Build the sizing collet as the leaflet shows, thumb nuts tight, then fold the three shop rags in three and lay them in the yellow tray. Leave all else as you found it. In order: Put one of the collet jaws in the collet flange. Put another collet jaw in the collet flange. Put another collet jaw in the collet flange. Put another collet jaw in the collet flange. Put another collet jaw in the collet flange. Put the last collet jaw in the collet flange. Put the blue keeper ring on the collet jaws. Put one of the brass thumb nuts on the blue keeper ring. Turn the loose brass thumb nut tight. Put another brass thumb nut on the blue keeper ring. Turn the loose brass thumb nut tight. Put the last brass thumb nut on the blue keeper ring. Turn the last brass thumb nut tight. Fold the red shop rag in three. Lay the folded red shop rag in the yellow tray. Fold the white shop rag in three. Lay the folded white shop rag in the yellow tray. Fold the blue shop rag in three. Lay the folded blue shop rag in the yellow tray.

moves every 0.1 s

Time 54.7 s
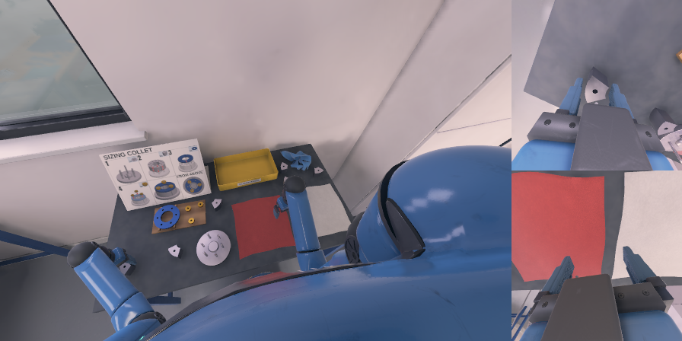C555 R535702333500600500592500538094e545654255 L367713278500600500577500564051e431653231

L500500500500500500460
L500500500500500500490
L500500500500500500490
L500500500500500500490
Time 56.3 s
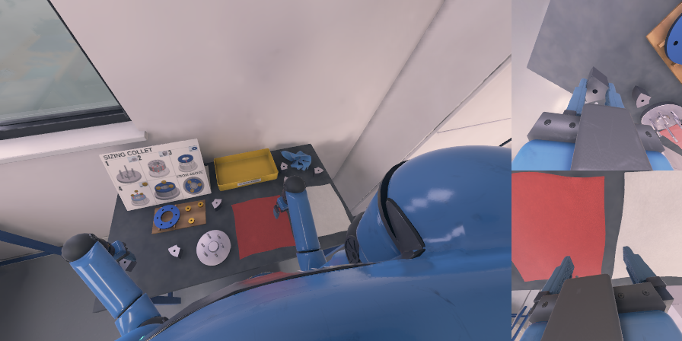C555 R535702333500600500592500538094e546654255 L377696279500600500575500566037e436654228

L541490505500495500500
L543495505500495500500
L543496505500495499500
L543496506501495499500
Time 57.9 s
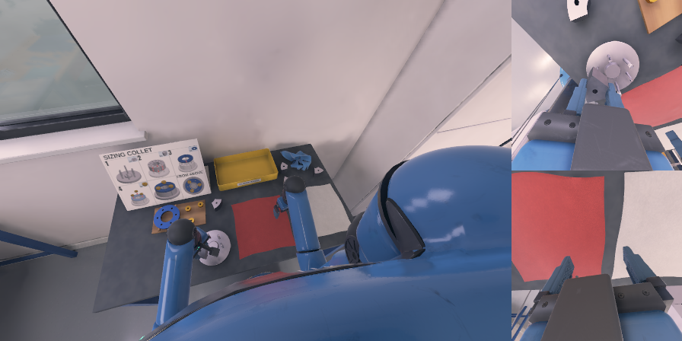C555 R535702333500600500592500538094e545654255 L447691288500600500554500584037e445654212

hold
hold
hold
L500499500
L499501502
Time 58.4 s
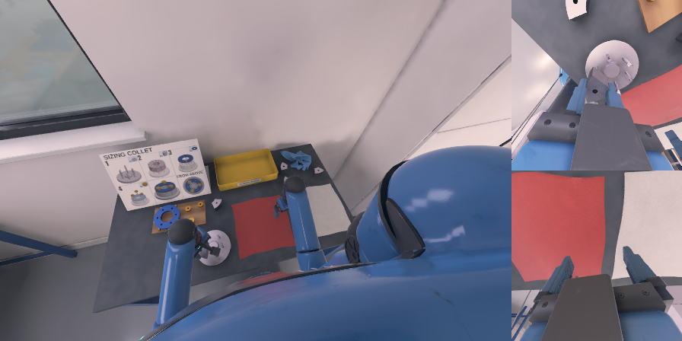C555 R535702333500600500592500538094e546654255 L448691289500600500554500584037e445654212

L499503502
L499503501501500500500
L500503500
L500504500
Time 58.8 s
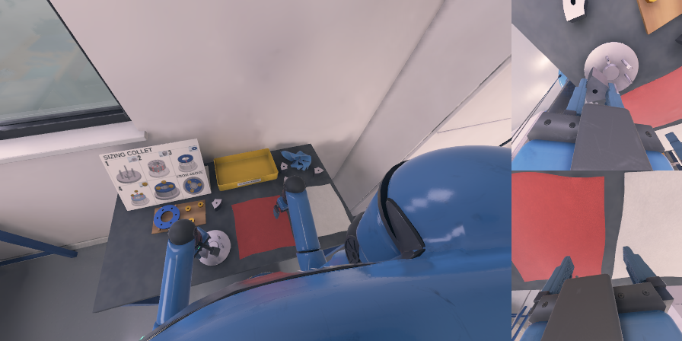C555 R535702333500600500592500538094e546654255 L447693289500600501554499584037e445654212

L500504500
L500503500
L500503500
L500504500
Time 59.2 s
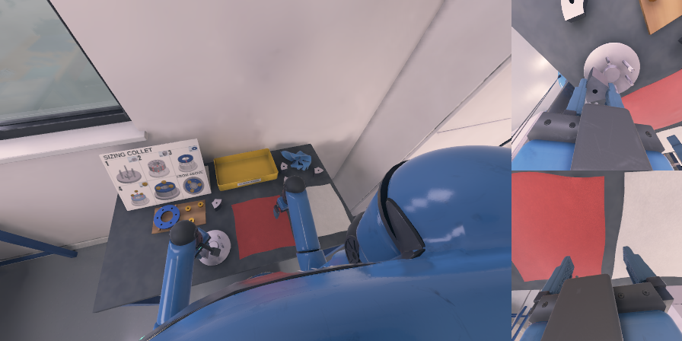C555 R535702333500600500592500538094e545654255 L447695290500600501554499584037e445654211

L501504500
L501504499
L500503499
L500498500
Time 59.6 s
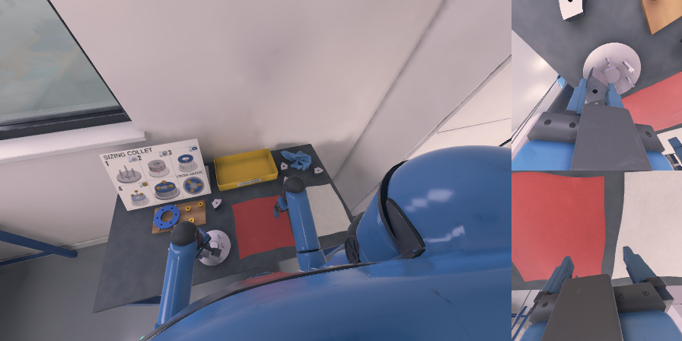C555 R535702333500600500592500538094e545654255 L447697290500600501554499584037e445654211

hold
hold
hold
hold
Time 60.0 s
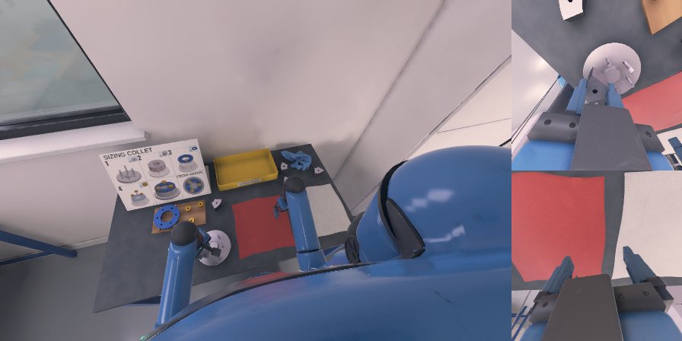C555 R535702333500600500592500538094e546654255 L447697290500600500554500584037e445654211

hold
hold
L500500499
L500503499499501500500
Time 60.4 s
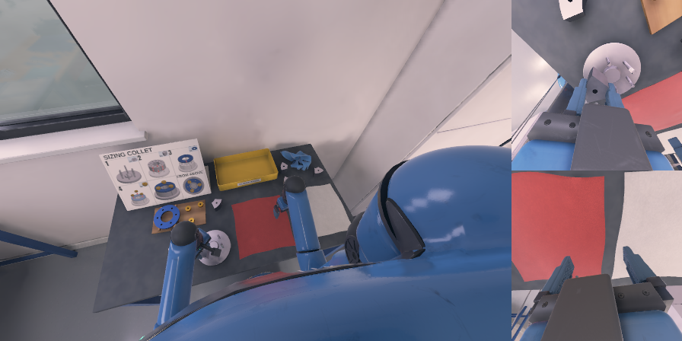C555 R535702333500600500592500538094e545654255 L447697290500600501554499584037e445654211

L500504499
L500498500500500500500
L500498499
hold
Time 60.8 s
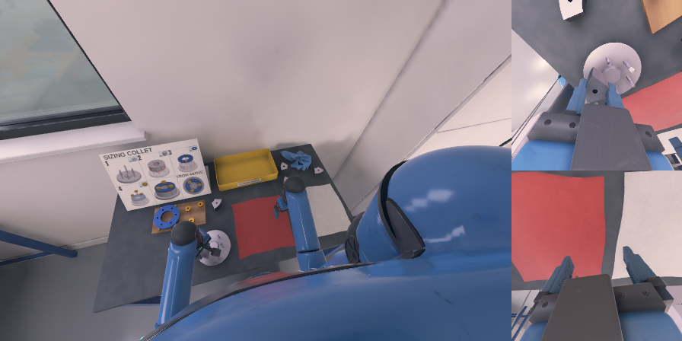C555 R535702333500600500592500538094e546654255 L447697289500600500555500584037e445654211

hold
hold
hold
hold
L500500500
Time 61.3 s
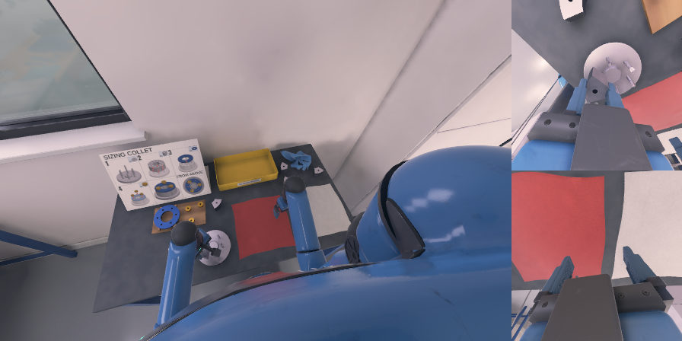C555 R535702333500600500592500538094e545654255 L447697290500600500555500584037e445654211

L500501499
L500501499
L500501500
L500501500
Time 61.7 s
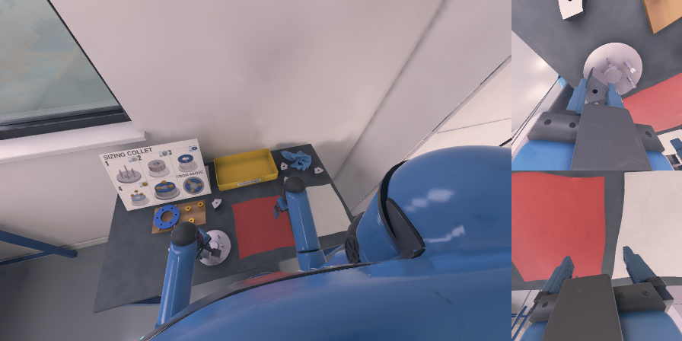C555 R535702333500600500592500538094e546654255 L447698289500600500555500584037e445654211

L500501499
L501502499
L501502500
L500502500
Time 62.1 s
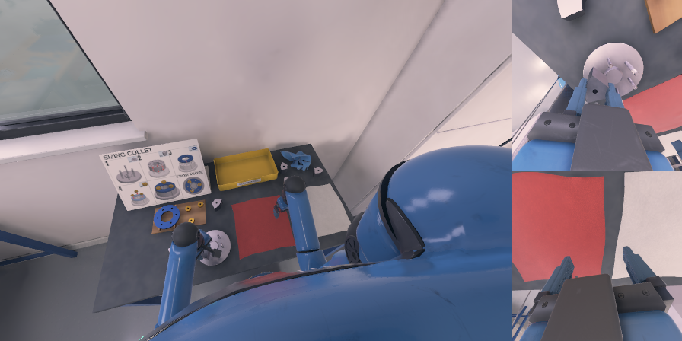C555 R535702333500600500592500538094e545654255 L447699289500600500555500584037e445654210

L500501500
L500501499
L500501499
L500502500
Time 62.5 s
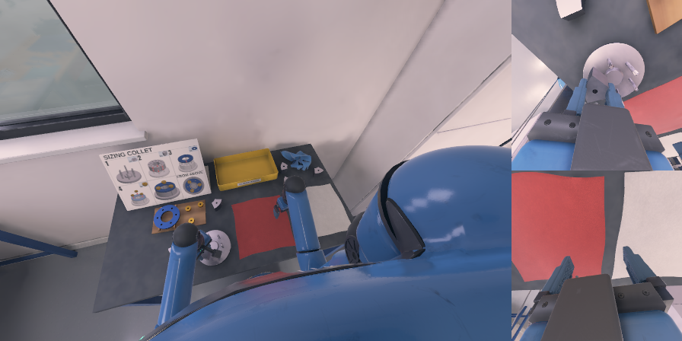C555 R535702333500600500592500538094e545654255 L447701289500600500555500584037e445654210

L500502500
L500501500
L500501500
L500502500
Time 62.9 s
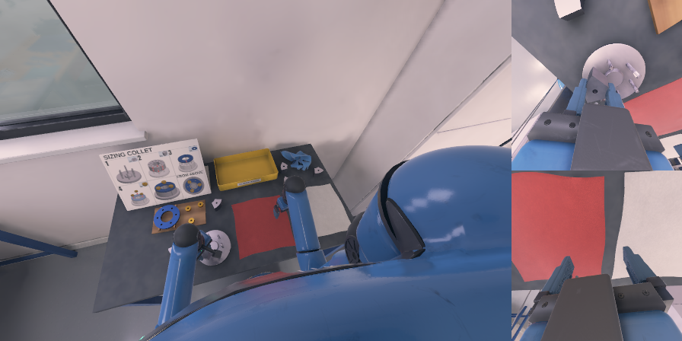C555 R535702333500600500592500538094e546654255 L447702289500600500555500584037e445654210

L500502499
L500501499
L500501500
L501501500
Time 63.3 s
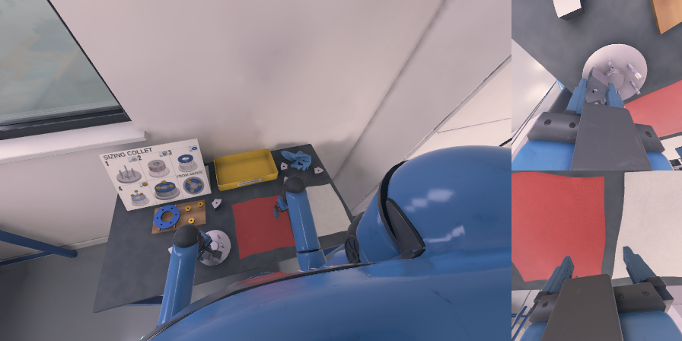C555 R535702333500600500592500538094e545654255 L447704289500600500555500584037e445654210

L501501500
L500501500
L500502500
L500502499
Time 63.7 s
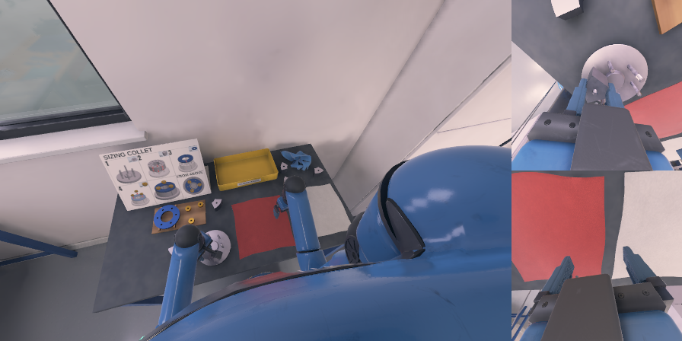C555 R535702333500600500592500538094e545654255 L447705290500600500555500584037e445654210

L500501499
L500501500
L500501500
L500501500
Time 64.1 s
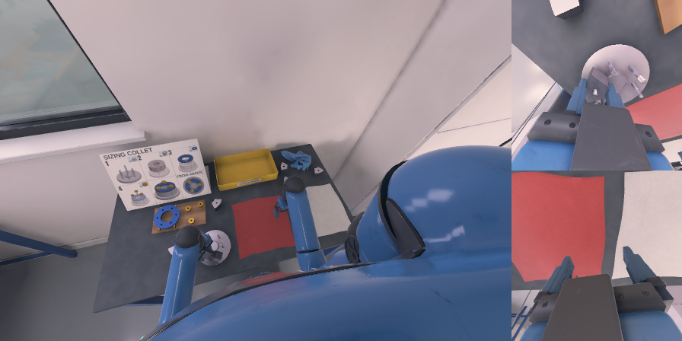C555 R535702333500600500592500538094e546654255 L447706289500600500555500584037e445654210

L500502500
L500502500
L500501500
L501501499
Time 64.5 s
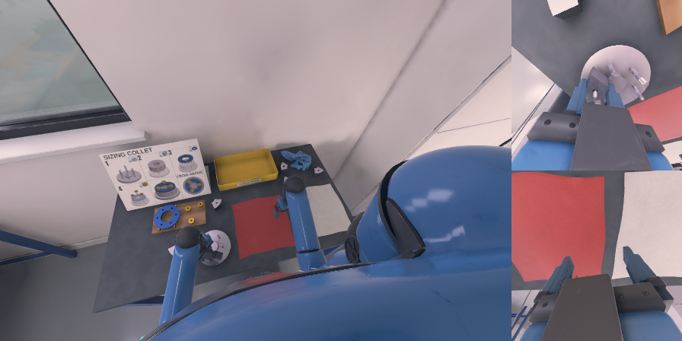C555 R535702333500600500592500538094e545654255 L447708289500600500555500584037e445654209

L501501499
L500502500
L500502500
L500501500
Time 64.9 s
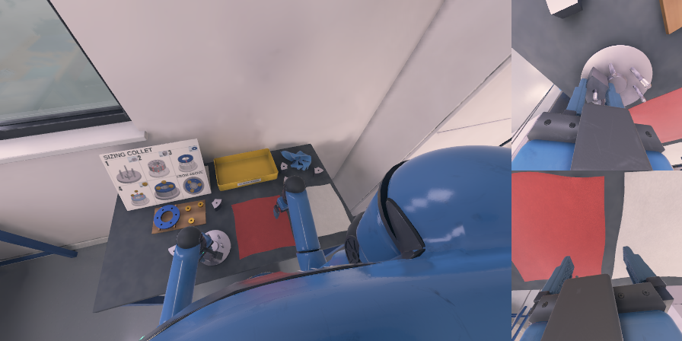C555 R535702333500600500592500538094e545654255 L447709289500600500555500584037e445654210

hold
L500502500
hold
L500501500500500500500
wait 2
L501501499
hold
L499501499
hold
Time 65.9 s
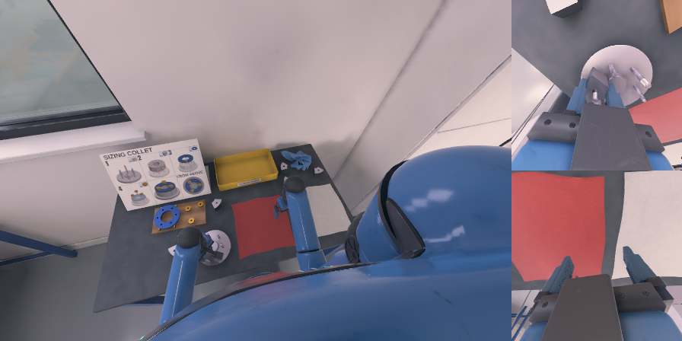C555 R535702333500600500592500538094e545654255 L447709289500600500555500584037e445654210

L499501499
L498501499
L498502500
L499501501
hold
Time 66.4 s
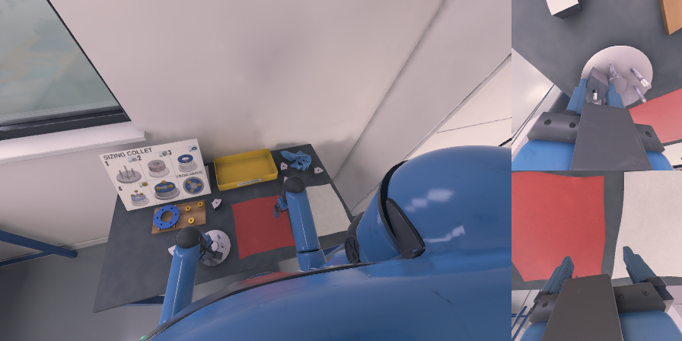C555 R534702333500600500592500538094e545654255 L447709290500600500555500584037e444654210

L500501502
L501502502
hold
L502501500
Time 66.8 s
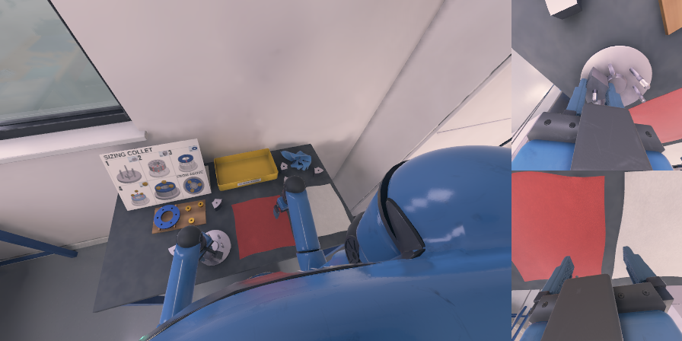C555 R535702333500600500592500538094e546654255 L447709290500600500555500584037e445654210

L503501500
L502501499
L502501498
hold
L501501497
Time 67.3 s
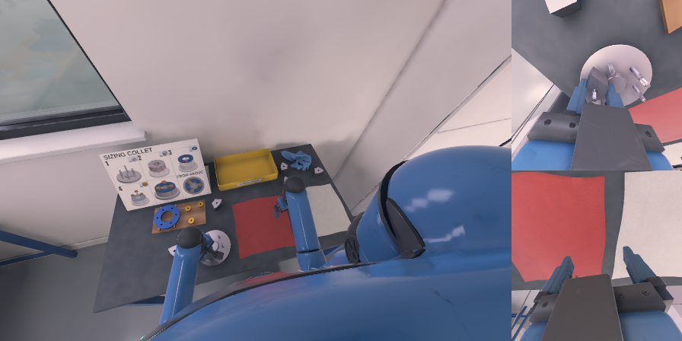C555 R535702333500600500592500538094e546654255 L448709289500600500555500584037e445654210

L501501496
L500501496
L499501495
hold
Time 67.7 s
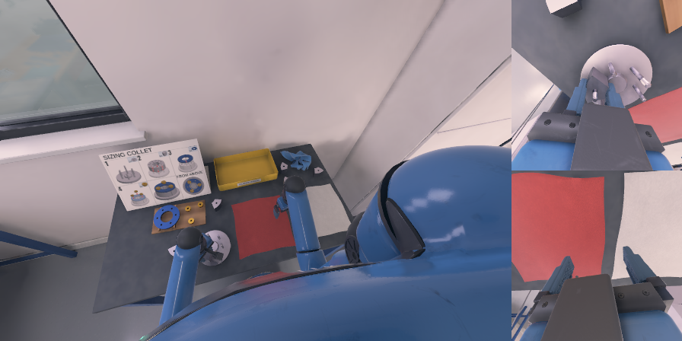C555 R535702333500600500592500538094e545654254 L447709289500600500555500584037e444654209

L498501495
L497501495
L496502495
L497502496
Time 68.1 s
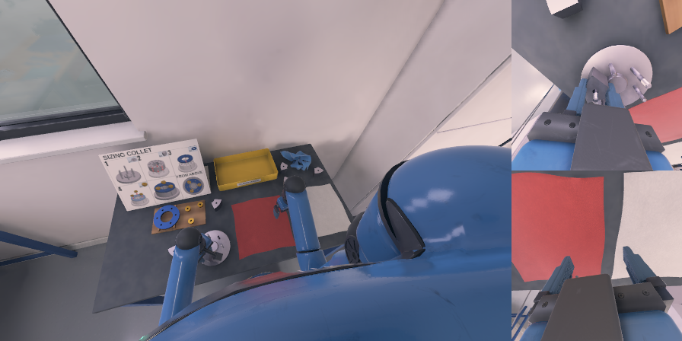C555 R534702333500600500592500538094e545654254 L447709289500600500555500584037e444654208

L498502497
L499502498
L500502500
hold
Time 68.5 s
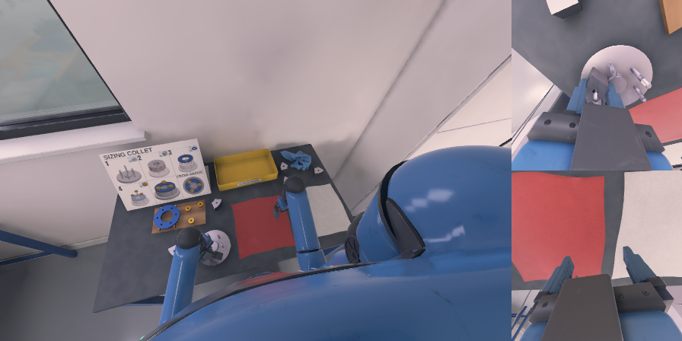C555 R534702333500600500592500538094e545654255 L447709289500600500555500584037e444654210

L500501501
hold
L501501501
L500501501
hold
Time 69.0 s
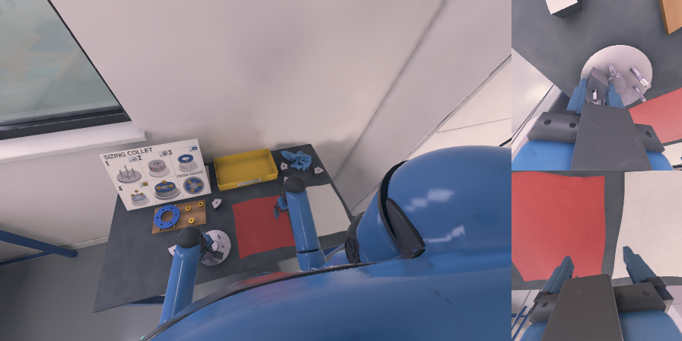C555 R535702333500600500592500538094e545654255 L447709290500600500555500584037e444654210

L500502502
L501501502
hold
L501501502
L503501502
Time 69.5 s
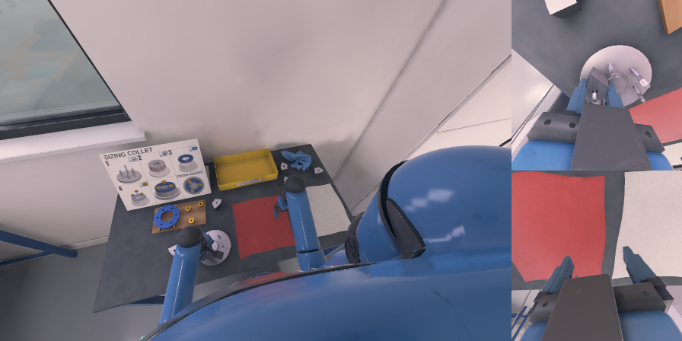C555 R535702333500600500592500538094e546654255 L447709290500600500555500584037e445654210

hold
L504501501
L505501501
L506501502
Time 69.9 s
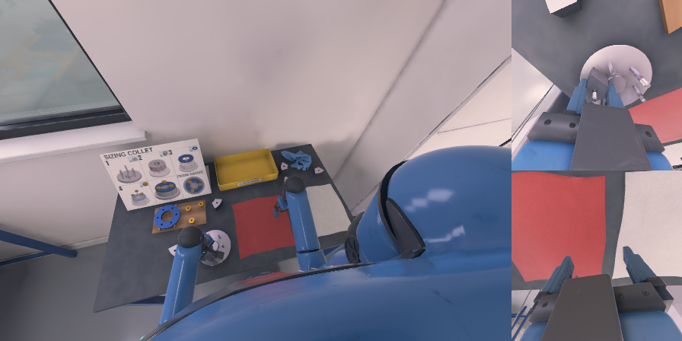C555 R535702333500600500592500538094e546654255 L448709290500600500555500584037e445654210

L505501501
L501498501500500500500
hold
hold
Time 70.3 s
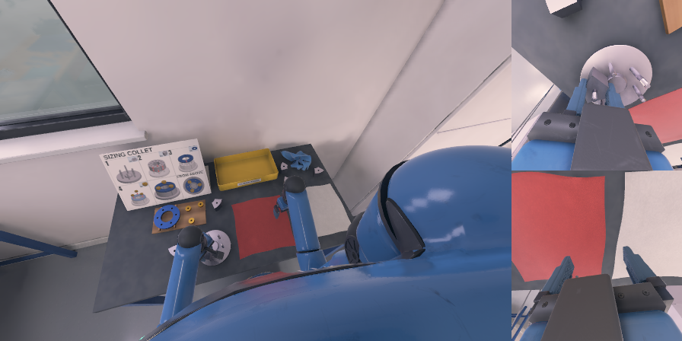C555 R535702333500600500592500538094e546654255 L448709290500600499554501584037e445654210

hold
hold
L500498500500500500500
hold
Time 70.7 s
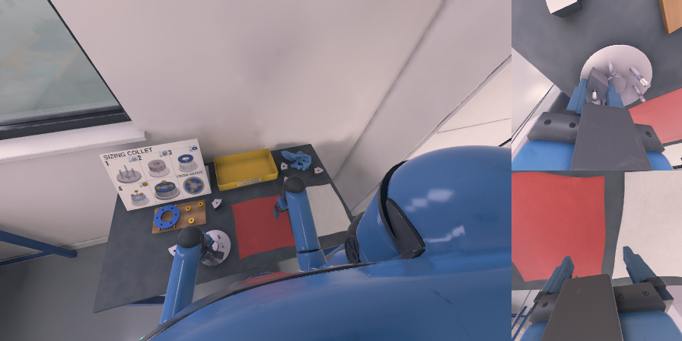C555 R535702333500600500592500538094e546654255 L448709290500600500554501584037e445654210

hold
hold
hold
L500500500500500500523
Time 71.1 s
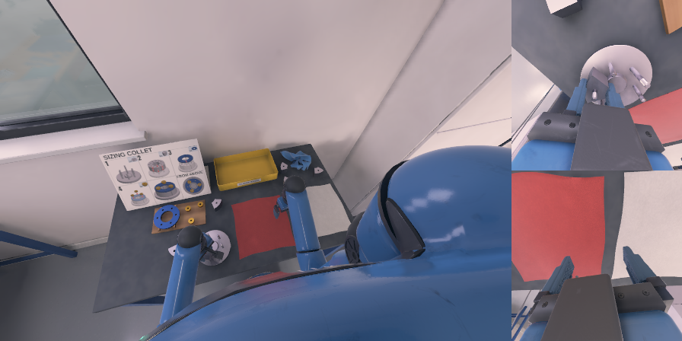C555 R535702333500600500592500538094e545654255 L447709289499600499554501584037e444654210

hold
hold
hold
hold
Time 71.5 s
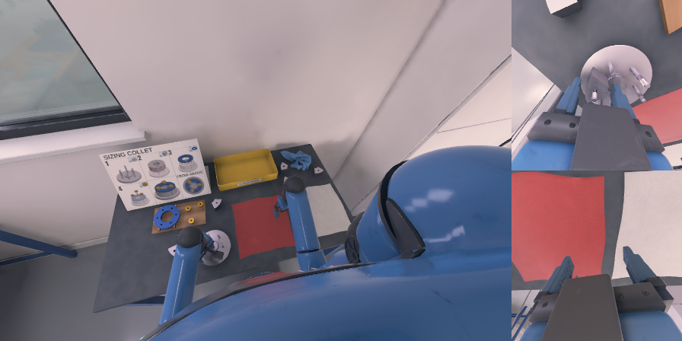C555 R535702333500600500592500538094e545654255 L447709290499600499554501584060e444654210

hold
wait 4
L500499500
L501493500
L501486500
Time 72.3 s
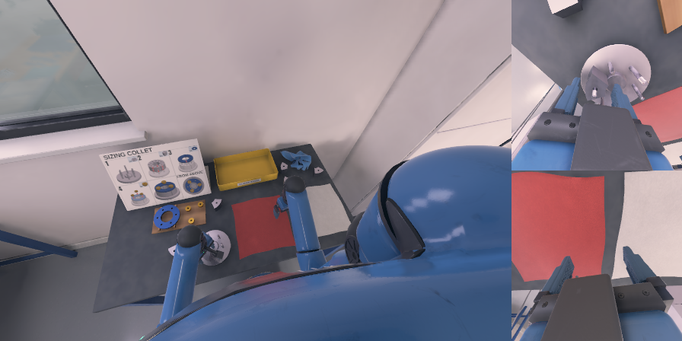C555 R535702333500600500592500538094e545654255 L448708290499600499554501584060e444654210

L499474500
L493468501
L480476502
L468489503
